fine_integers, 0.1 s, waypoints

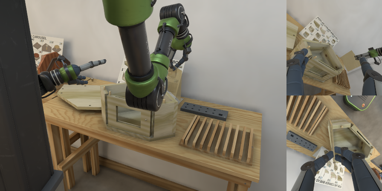R 591 -317 338, 19 18 -96, -51 86 6, 0, tips 0 -8 144, 12 6 146, -12 6 146. L 467 12 326, 87 -47 -16, -24 -69 68, 126, tips 0 75 145, 12 -74 147, -12 -74 147. Base. Camera -421 -355 654, 90 15 -42, 18 -98 2
59106,-31668,33775,-7644,27987,1836,0,0,-829,14435,1152,646,14605,-1151,620,14650,46729,1222,32638,19254,2647,13383,12610,0,7518,14543,1152,-7408,14654,-1151,-7408,14654,0,0,0

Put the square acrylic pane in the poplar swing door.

56500,-20378,35879,-14246,25717,3032,0,0,574,13766,1151,-452,14091,-1151,-603,14102,46681,1305,32643,19240,2649,13388,12610,0,7519,14542,1151,-7410,14652,-1151,-7410,14652,31,2,1
